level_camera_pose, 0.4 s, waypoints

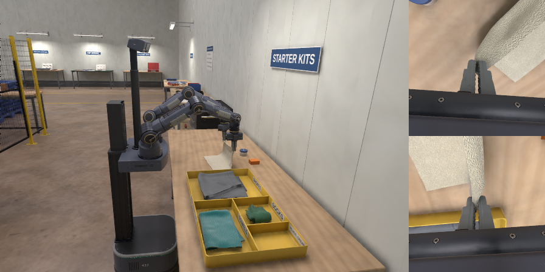R 221 617 1661, 3 100 -3, 99 -3 17, 5. L 176 628 1930, 5 100 -5, -63 0 -78, 4. Base. Camera 1594, 1 30 95, 100 -2 0
R555654665503600497599497517005 L544657732505600495437500422004 B500500500

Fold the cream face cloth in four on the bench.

R549657663511599497598490519006 L536659731506600496444500417006
